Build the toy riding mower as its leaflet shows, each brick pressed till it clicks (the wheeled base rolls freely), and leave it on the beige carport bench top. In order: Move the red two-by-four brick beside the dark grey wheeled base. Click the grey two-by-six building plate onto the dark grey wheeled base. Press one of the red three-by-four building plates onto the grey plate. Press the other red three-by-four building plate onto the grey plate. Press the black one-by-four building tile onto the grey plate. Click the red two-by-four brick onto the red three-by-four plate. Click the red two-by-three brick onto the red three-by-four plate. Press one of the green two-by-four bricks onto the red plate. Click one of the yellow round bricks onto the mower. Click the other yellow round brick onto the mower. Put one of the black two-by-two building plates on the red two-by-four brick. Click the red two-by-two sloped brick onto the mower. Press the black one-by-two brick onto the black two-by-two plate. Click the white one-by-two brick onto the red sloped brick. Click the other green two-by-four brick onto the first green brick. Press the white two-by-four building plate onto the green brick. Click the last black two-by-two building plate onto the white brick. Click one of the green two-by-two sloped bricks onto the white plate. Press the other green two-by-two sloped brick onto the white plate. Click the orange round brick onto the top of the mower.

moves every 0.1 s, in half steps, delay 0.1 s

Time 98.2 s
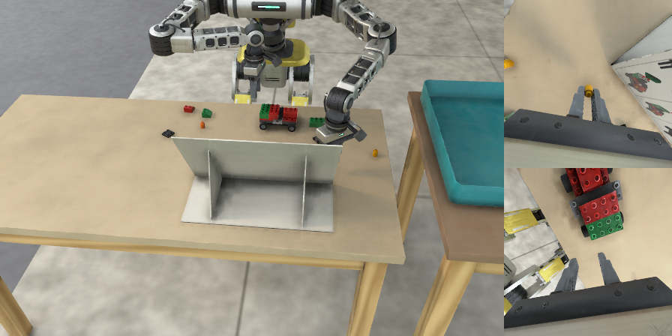C540 R496714605500600500473500404038e425657598 L555724525500600500412500453014e594655584

R378500458500518500500 L469452598500526500500
R382500455500516500500 L466470609502528500500
R382502455500516500500 L467480613502530500500
R380506457500516500500 L465484615502530500500
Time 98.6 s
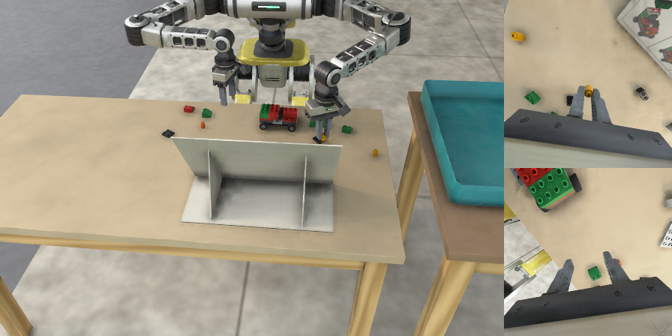C540 R467714593501600500459500409056e399656618 L547715550500600499404500474014e606648590

R382508457500516502500 L463490617502530500500
R382512457500516502500 L463494617502530500500e507490505
R382518457500518500500 L465498617502528500500e500490500
R384526457500518500500 L465500615502528500500e489496493
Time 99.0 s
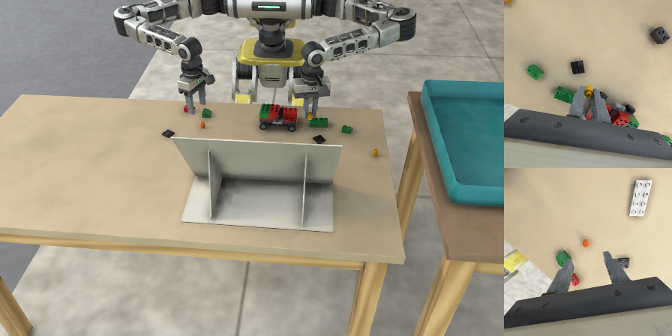C540 R441716584501600500448501415056e389655634 L539713575500600499400500495014e609646592

R390538458500516502500 L465508615504530500500e476504485
R401546463500514502500 L466514609504528500500e469508479
R439538477498510500500 L480514567502518502500e474508487
R479526492 L495512523
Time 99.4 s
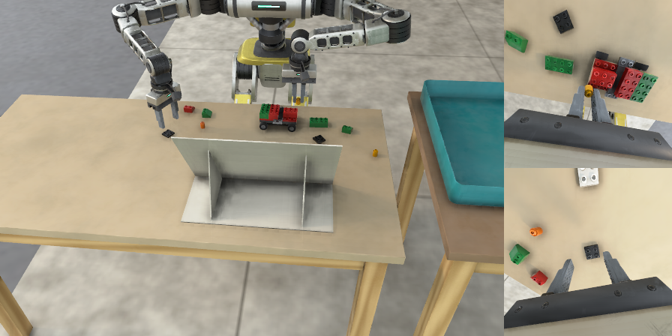C540 R421725577501600501439501421056e387657639 L533715596500600500401500514014e603647588

R500510498498500502500 L500506502
hold
hold
hold
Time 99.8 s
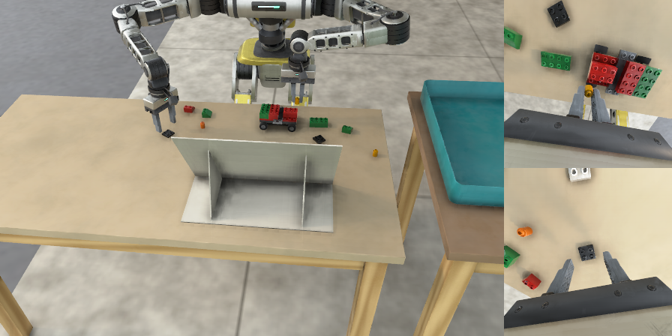C540 R421726576500600500439500421056e387657639 L533716596500600500401500514014e604648589

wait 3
L496502498
L491506495
L494512497
L498516498
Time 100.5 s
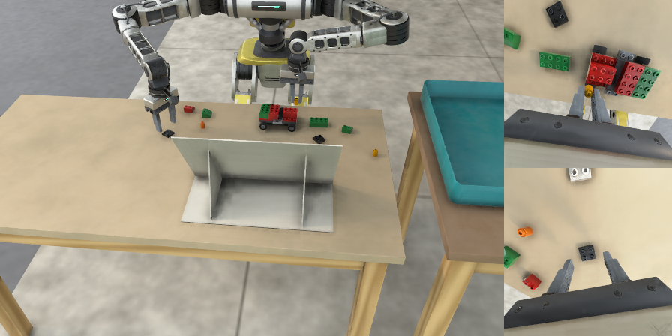C540 R421726576500600500439500421056e387657639 L532717596500600500401500514014e603648588

L500518500
L502518500
L500516498
L499510494
